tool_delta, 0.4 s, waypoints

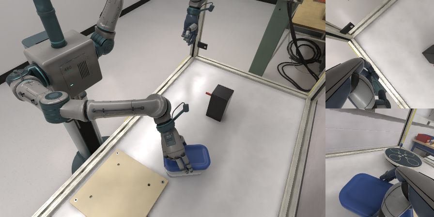R 99 680 371, 44 90 6, 8 2 -100, 92, tips 15 -4 122, 24 103 119, 6 102 123, -8 28 64, -17 31 56. L 129 540 908, -41 57 -71, -31 -82 -48, 10, tips 18 -27 104, 18 -68 105, 6 -36 86, -9 -31 79, -18 -32 70. Camera 1715, 1 75 66, 100 -2 0

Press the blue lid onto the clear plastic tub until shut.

R494505504508506502485t501526500i499488503m500485501r500500498l501500501 L500500500500500500501t500500501i500500500m500500500r500500500l500500501
